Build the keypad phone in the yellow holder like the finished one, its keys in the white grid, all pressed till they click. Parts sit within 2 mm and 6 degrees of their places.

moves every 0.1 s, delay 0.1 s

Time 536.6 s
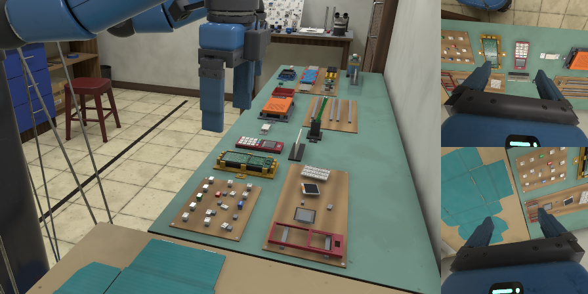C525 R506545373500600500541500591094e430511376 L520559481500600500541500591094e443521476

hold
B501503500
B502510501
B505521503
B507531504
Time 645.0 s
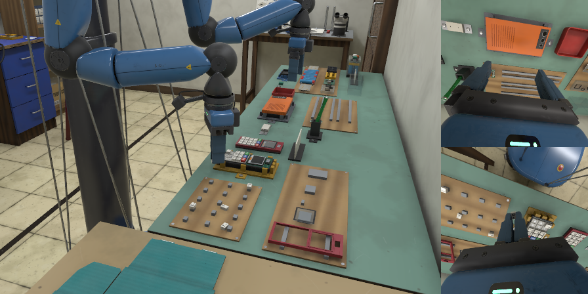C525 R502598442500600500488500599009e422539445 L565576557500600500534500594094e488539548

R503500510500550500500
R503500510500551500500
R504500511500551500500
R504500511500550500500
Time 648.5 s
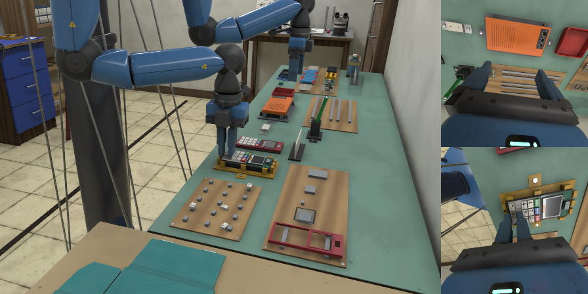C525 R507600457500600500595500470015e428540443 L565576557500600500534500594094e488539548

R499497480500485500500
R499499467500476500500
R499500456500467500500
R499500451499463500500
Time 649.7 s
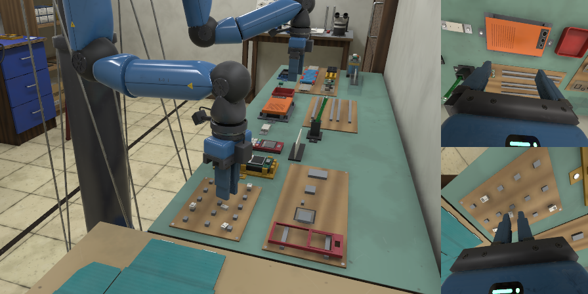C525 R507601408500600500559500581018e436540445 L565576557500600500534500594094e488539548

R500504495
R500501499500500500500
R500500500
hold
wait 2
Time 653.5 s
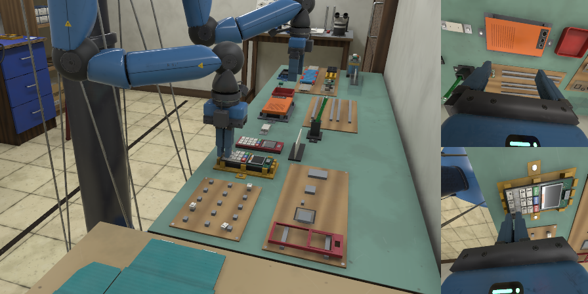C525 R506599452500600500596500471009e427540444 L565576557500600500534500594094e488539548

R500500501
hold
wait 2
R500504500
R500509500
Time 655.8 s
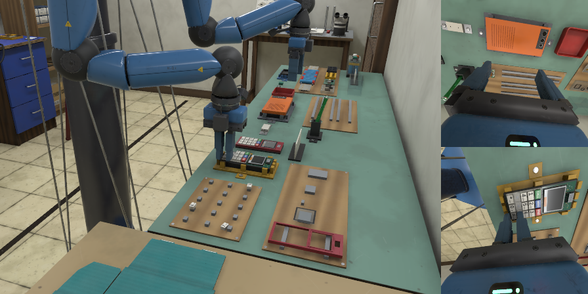C525 R506602453500600500595500470015e427540444 L565576557500600500534500594094e488539548

R500487499500499500509
R499491491500494500500
R499498480500488500500
R498500467500479500500
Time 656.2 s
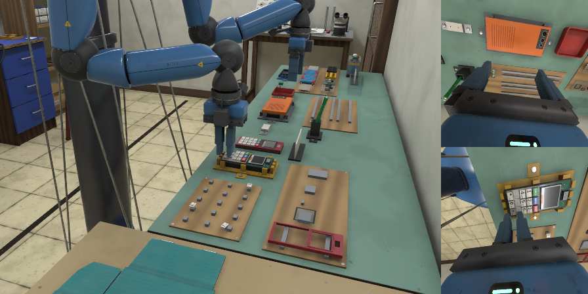C525 R506598452500600500597500474015e426540444 L565576557500600500534500594094e488539548

R497500457500472500500
R497500452499469500500
R497500450499468500500
R497500450499467501500
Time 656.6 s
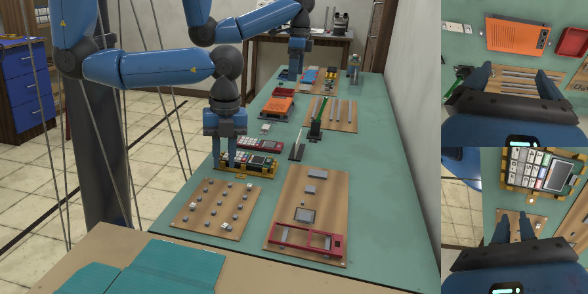C525 R506598434501600501599499513024e426540446 L565576557500600500534500594094e488539548

R498500450499467501500
R498500450499467500500
R498500451499468500500
R498502454499472500500
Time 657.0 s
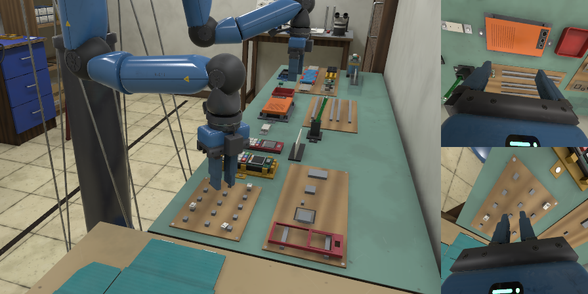C525 R505598412500600501581499559024e433540446 L565576557500600500534500594094e488539548

R498504459499476500500
R499506471499485500500
R500507482499493500500
R500505491499497500500
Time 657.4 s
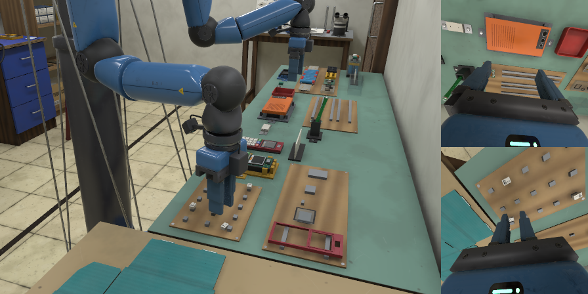C525 R505600395500600500555499583024e440540442 L565576557500600500534500594094e488539548

R500503495
R500501498500500500500
hold
hold
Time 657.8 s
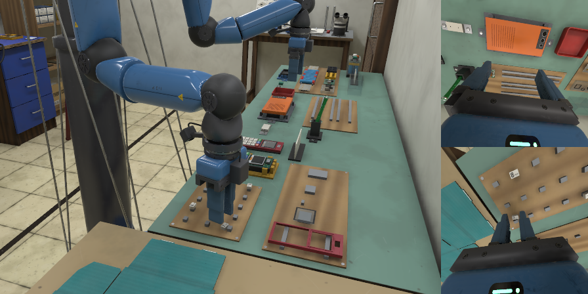C525 R505602392500600500553500585024e441540441 L565576557500600500534500594094e488539548

hold
hold
R499507500500499500500
R499513500
R500511500500499500500
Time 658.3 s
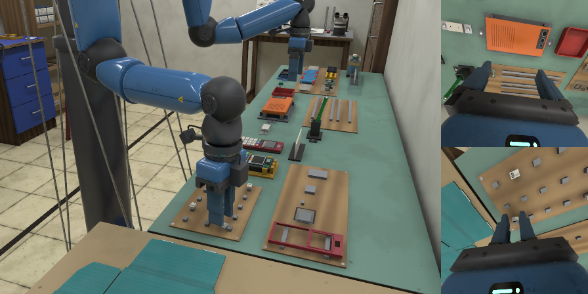C525 R504604392500600500552500585024e441540441 L565576557500600500534500594094e488539548

R500506500
R500502500
hold
R500500501500500500487
hold
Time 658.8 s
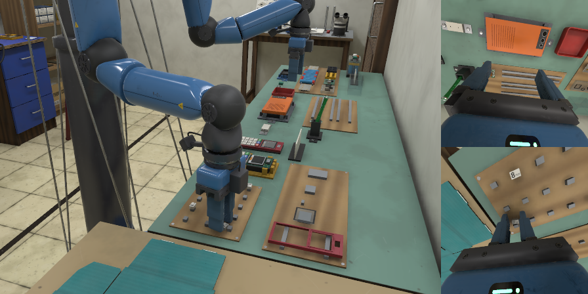C525 R505606392500600500552500586024e442540441 L565576557500600500534500594094e488539548

hold
hold
hold
hold
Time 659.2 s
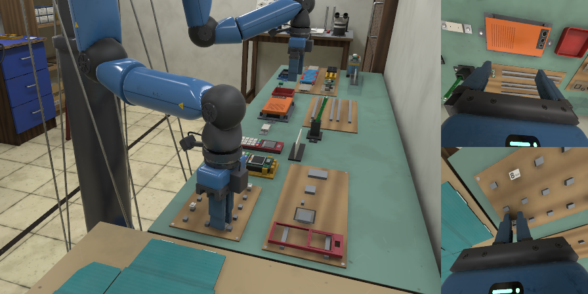C525 R505606392500600500552500586014e442540441 L565576557500600500534500594094e488539548

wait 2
R500492500
R500484501500499500500
R501483508500491500500
R502485517500481500500
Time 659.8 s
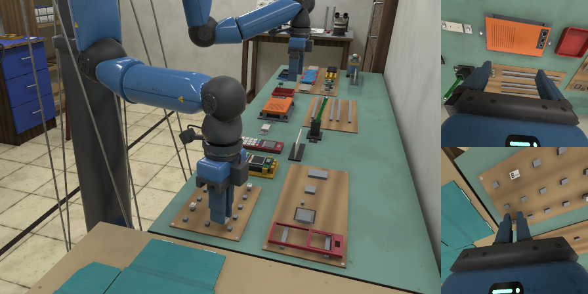C525 R505602393500600500550500587014e441540441 L565576557500600500534500594094e488539548

R504489526500468500500
R506493532500456500500
R506497534500451500500
R505499533501450500500
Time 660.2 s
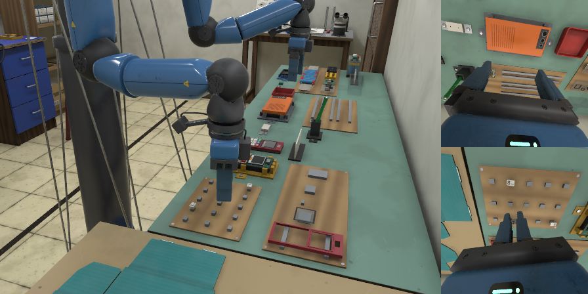C525 R506598405500600499497501600014e437540444 L565576557500600500534500594094e488539548

R505500532501450500500
R505500532500450500500
R505500533500451500500
R506500533501451500500
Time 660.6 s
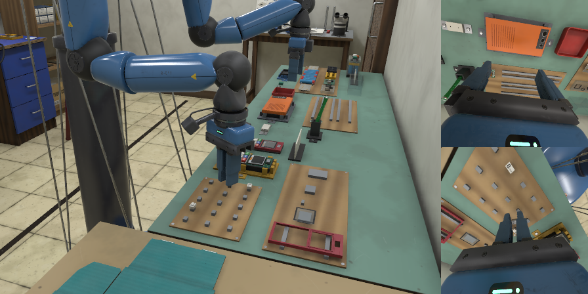C525 R508598419500600499428500569014e433540446 L565576557500600500534500594094e488539548

R506500532501450500500
R505500532500450500500
R505500533500450500500
R505500533501450500500
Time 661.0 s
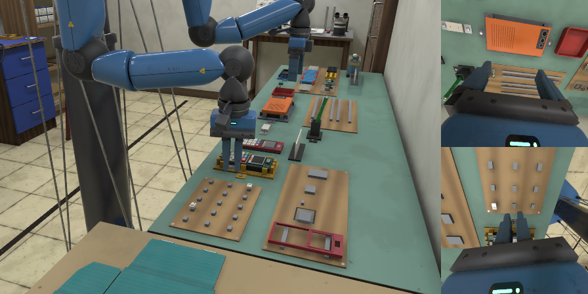C525 R510598434500600499400500499014e431540446 L565576557500600500534500594094e488539548

R505500532501451500500
R505500532501451500500
R506500533501451500500
R506501533501453500500
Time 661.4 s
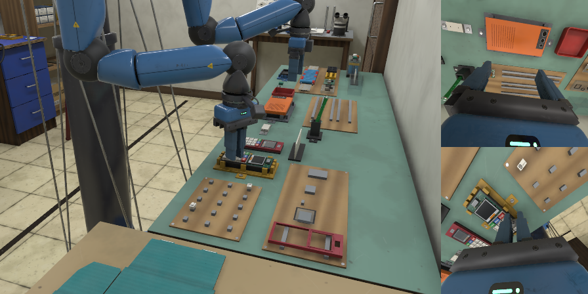C525 R512598449500600500429500430014e432540445 L565576557500600500534500594094e488539548

R504502528500465500500
R503502521500479500500
R502502512501489500500
R501501506501495500500
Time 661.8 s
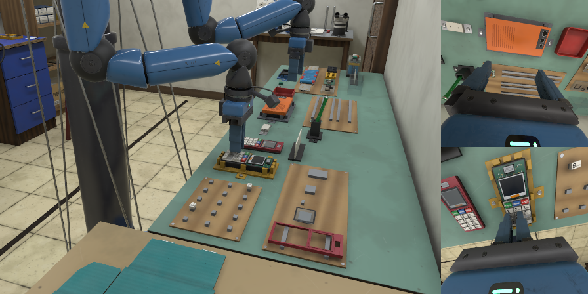C525 R514599460500600499468499405014e435540444 L565576557500600500534500594094e488539548

hold
R500500501
hold
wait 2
R500502500
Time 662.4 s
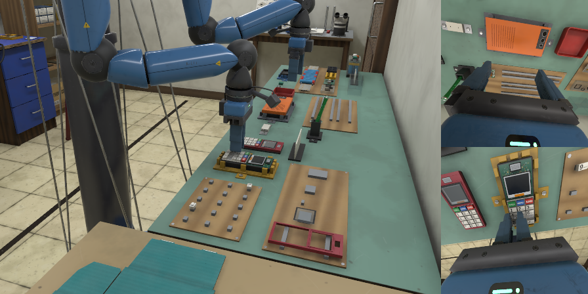C525 R514599461500600500470500405014e436540445 L565576557500600500534500594094e488539548

R500504500
R500504500
R500503500500500500510
R500501500500500500505
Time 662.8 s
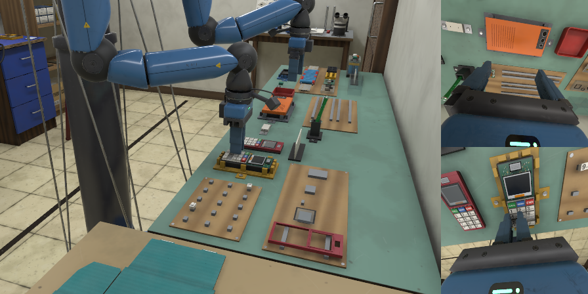C525 R514601461500600500470500405014e436540445 L565576557500600500534500594094e488539548

hold
R500500500
hold
hold
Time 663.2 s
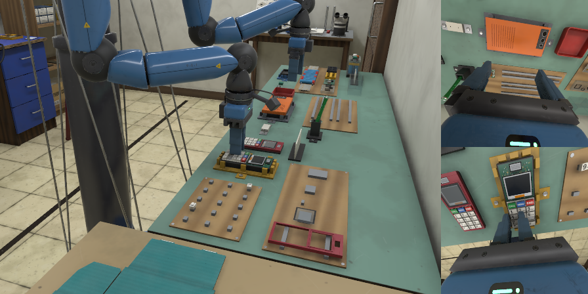C525 R514601461500600500470500405019e436540445 L565576557500600500534500594094e488539548

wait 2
R500497500
R500495499
R497496497
R494499495
R492500494
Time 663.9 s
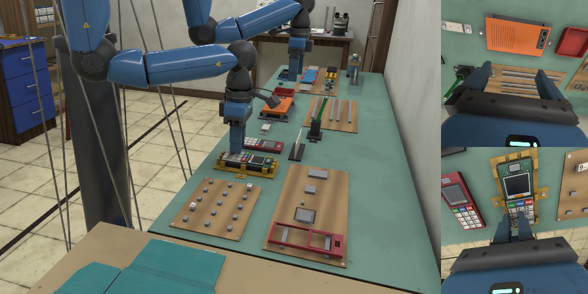C525 R514600461500600500470500405019e435540444 L565577557500600500534500594094e488539548

R492500495
R495503497
R499506499
R500509500
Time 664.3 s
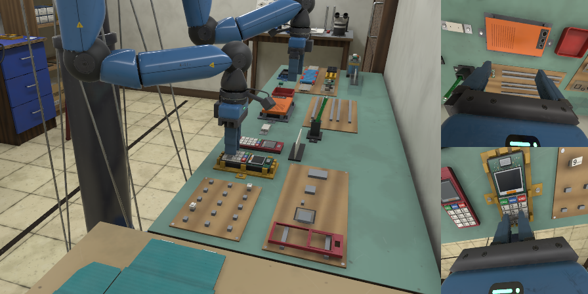C525 R511600459500600500470500405019e432540444 L565576557500600500534500594094e488539548

R500510500
R500510500
hold
hold
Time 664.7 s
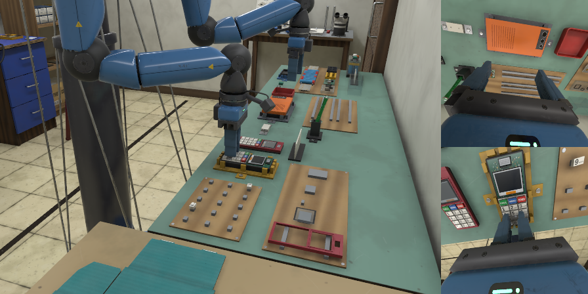C525 R511601459500600500470500405019e433540444 L564576557500600500534500594094e488539548

R500500500
R500491498500503500500
R503489491500513500500
R504494483500525500500
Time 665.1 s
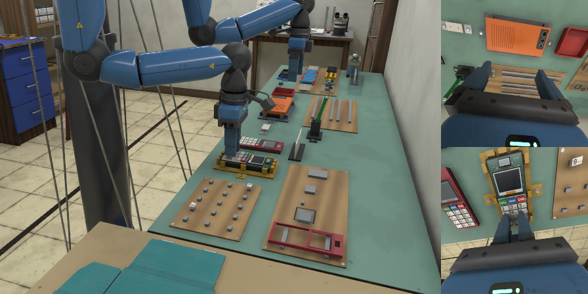C525 R511600458500600500469500405019e432540444 L565577557500600500534500594094e488539548

R506499474500538500500
R508500468500546500500
R509500466500549500500
R509500465499550500500
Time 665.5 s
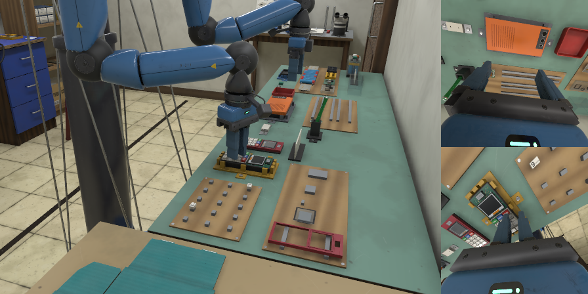C525 R514598448500600501424500435019e434540445 L564576557500600500534500594094e488539548

R509500465499550500500
R509501465499547500500
R506503472499532500500
R505503480499517500500
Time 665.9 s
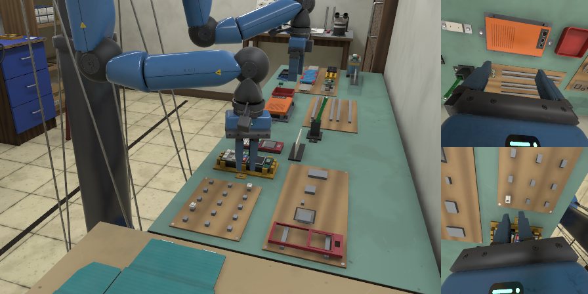C525 R518599432500600500400500505019e439540444 L565576557500600500534500594094e488539548

R503503487500508500500
R502502493
hold
R500500500499500500500
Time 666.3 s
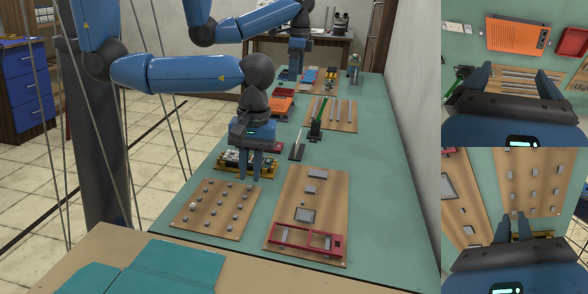C525 R520600425500600501402500521019e442540443 L565576557500600500534500594094e488539548

hold
hold
hold
R500506500
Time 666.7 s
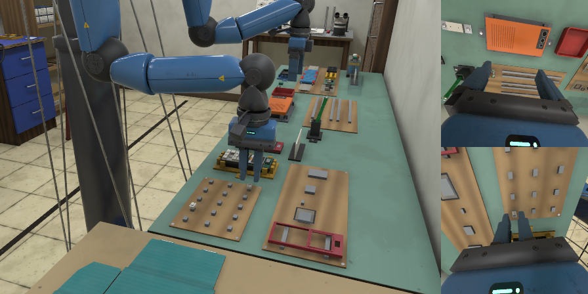C525 R520600425500600500402500522019e442540443 L565576557500600500534500594094e488539548

R500512500
R499511500500501500500
R499507500
hold
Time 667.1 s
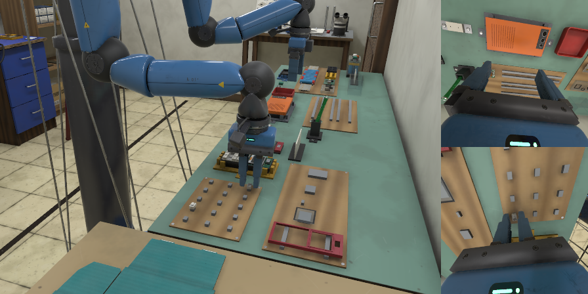C525 R520604425500600500403500522019e442540443 L565576557500600500534500594094e488539548

hold
R500500500500500500489
hold
hold
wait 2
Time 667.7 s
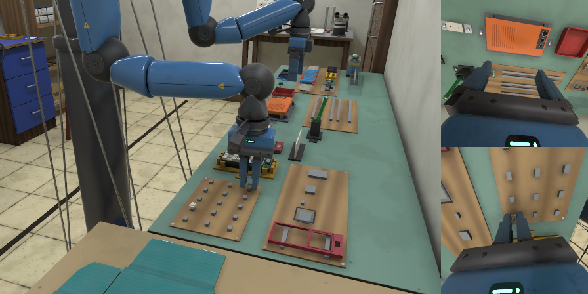C525 R520605425500600500403500522010e442540443 L565576557500600500534500594094e488539548

hold
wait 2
R500492500
R500484501
R497485508
